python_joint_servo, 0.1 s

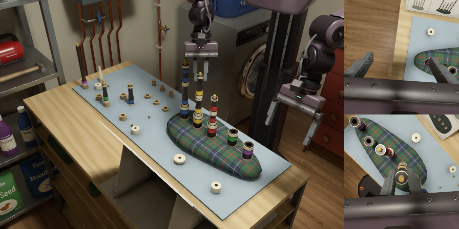R joints 94 31 -104 100 -63 -8 119, 520 -53 292, 24 19 -95, 63 -77 0, 22. L joints 107 49 -125 88 -51 1 120, 610 302 290, 34 -5 -94, -15 -99 0, 110. Torso joints 928. Base. Camera 1389 499 903, -63 -49 -60, -61 79 0
right.servo_j([1.644, 0.544, -1.810, 1.750, -1.093, -0.131, 2.073])
right.gripper.move(0.022)
left.servo_j([1.861, 0.859, -2.179, 1.530, -0.886, 0.023, 2.102])
left.gripper.move(0.110)
torso.move(0.928)
base.move(0.000, 0.000, 0.000)

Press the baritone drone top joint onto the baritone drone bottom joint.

right.servo_j([1.629, 0.539, -1.818, 1.739, -1.081, -0.138, 2.063])
right.gripper.move(0.000)
left.servo_j([1.860, 0.856, -2.178, 1.526, -0.886, 0.025, 2.101])
